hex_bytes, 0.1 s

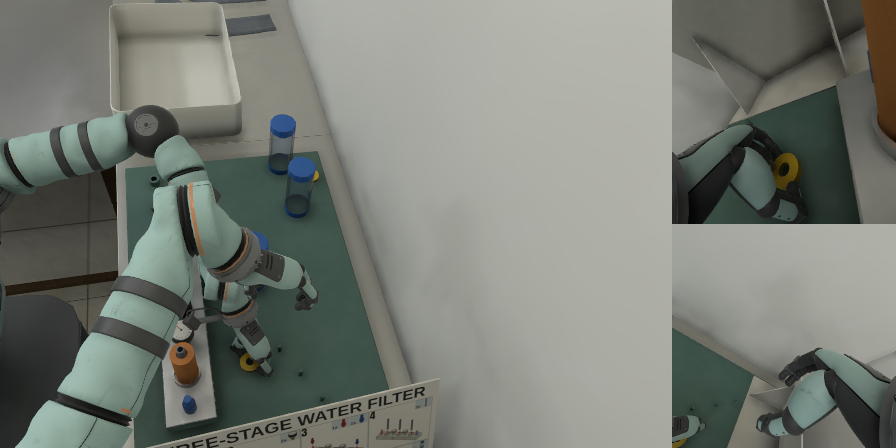R 8 625 313, 0 100 1, 100 0 -5, 50, tips 13 8 105, 17 71 106, 4 70 106. L -30 980 342, -9 99 -12, -80 -1 60, 21, tips 13 -15 90, 14 -61 91, 5 -37 62. Base. Camera 985, 11 81 57, 99 -14 0

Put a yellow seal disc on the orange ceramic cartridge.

80080080080080080060C80080080080080080080080080081A8067838087FD7F3EDF800800800800800800800800800800800800
